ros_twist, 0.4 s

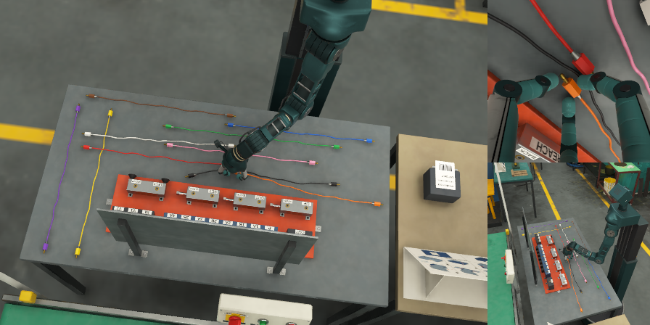R 361 -236 17, 0 0 -100, -40 91 0, 29, tips 0 -23 153, 18 10 151, -21 12 153. Base. Camera 1121 -225 1927, -39 1 -92, -12 99 6

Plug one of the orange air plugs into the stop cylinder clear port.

twist: {linear: {x: 0.000, y: 0.000, z: 0.009}, angular: {x: -0.09, y: -0.01, z: -0.05}}
gripper: {position: 0.037}
thumb: {thumb_x: 0.000, thumb_y: 0.000, thumb_z: 0.000}
index: {index_x: 0.006, index_y: 0.002, index_z: 0.001}
middle: {middle_x: 0.000, middle_y: 0.000, middle_z: 0.000}
cmd_vel: {linear: {x: 0.000, y: 0.000}, angular: {z: 0.000}}
